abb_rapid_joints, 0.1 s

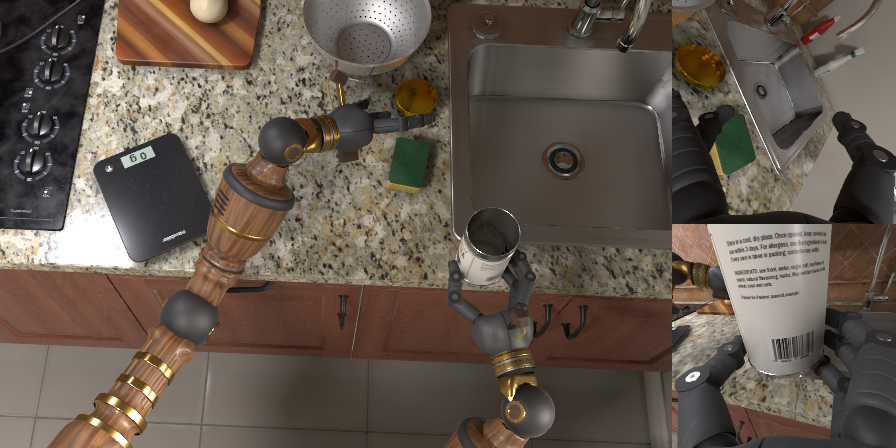R joints 57 -13 73 57 -64 46, 777 71 175, 50 86 0, 86 -50 0, 70, tips 0 -44 145, 23 43 147, 0 44 147, -23 19 143. L joints 68 19 63 -141 67 -63, 874 345 167, 89 -29 -34, 5 -69 72, 102, tips 0 61 145, 23 -100 131, 0 -59 147, -23 -103 129. Torso joints 542. Camera 283 -82 1379, 28 27 -92, 73 -68 2
T_ROB_R: MoveAbsJ [57.1,-12.5,73.1,56.8,-64.1,46.0], vmax, fine, tool0;
T_ROB_R: g_MoveTo 69.9;
T_ROB_R: Set_thumb [0.0,-44.0,144.6];
T_ROB_R: Set_index [23.0,43.0,146.7];
T_ROB_R: Set_middle [0.0,43.6,146.7];
T_ROB_R: Set_ring [-23.0,19.0,143.4];
T_ROB_L: MoveAbsJ [68.0,19.0,63.1,-140.6,67.4,-63.4], vmax, fine, tool0;
T_ROB_L: g_MoveTo 102.2;
T_ROB_L: Set_thumb [0.0,61.0,145.1];
T_ROB_L: Set_index [23.0,-100.0,131.5];
T_ROB_L: Set_middle [0.0,-58.9,146.7];
T_ROB_L: Set_ring [-23.0,-102.7,129.0];
Set_torso [542.3];

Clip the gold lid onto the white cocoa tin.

T_ROB_R: MoveAbsJ [57.1,-12.5,73.1,56.9,-64.1,45.9], vmax, fine, tool0;
T_ROB_R: g_MoveTo 55.0;
T_ROB_R: Set_thumb [0.0,-11.9,137.6];
T_ROB_R: Set_index [23.0,16.1,141.7];
T_ROB_R: Set_middle [0.0,16.3,142.5];
T_ROB_R: Set_ring [-23.0,18.6,143.2];
T_ROB_L: MoveAbsJ [67.9,18.5,62.3,-141.3,65.6,-64.2], vmax, fine, tool0;
T_ROB_L: g_MoveTo 102.9;
T_ROB_L: Set_thumb [0.0,61.4,145.0];
T_ROB_L: Set_index [23.0,-103.1,128.4];
T_ROB_L: Set_middle [0.0,-59.2,146.6];
T_ROB_L: Set_ring [-23.0,-102.8,129.1];
